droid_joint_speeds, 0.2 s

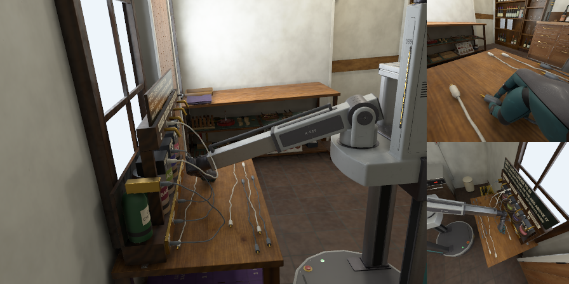R joints 14 70 299 -48 -88 163, 711 -337 12, 22 -53 -82, -91 -42 3, 0, tips 18 37 120, 16 63 122, 7 35 84, -8 30 75, -18 32 67. Torso joints 686. Base. Camera 621 1229 798, 2 -94 -34, -100 1 -8

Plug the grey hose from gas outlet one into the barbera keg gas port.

[0.00, 0.00, 0.002, 0.00, 0.00, 0.00, 1.00, 0.000, 0.000, 0.000, 0.000, 0.000, 0.000, 0.000, -0.008, -0.017, 0.001, -0.004, -0.016, 0.003, 0.001, -0.015, 0.000, 0.000, 0.000, 0.00]
